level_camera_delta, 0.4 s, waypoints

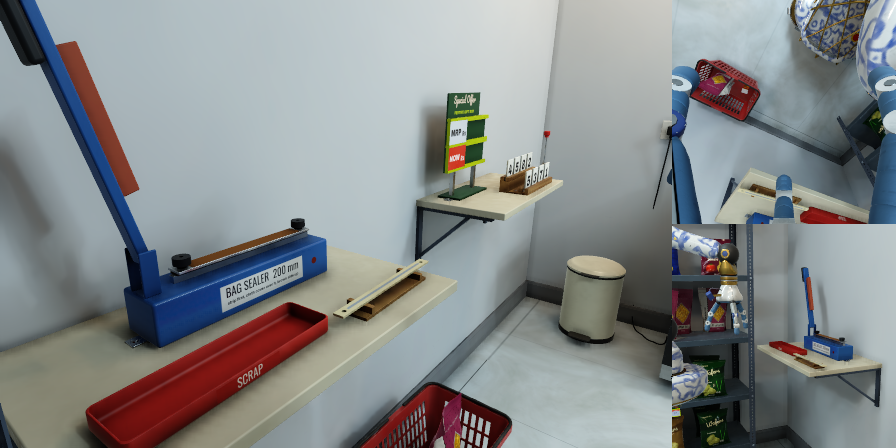R 553 119 596, 0 100 0, -64 0 -77, 142, tips 0 -82 147, 71 41 147, -71 41 147. Base. Camera 1194, 0 29 96, 100 1 0

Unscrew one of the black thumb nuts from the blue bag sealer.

R500498500500504500487t500512500i490494500m510494500
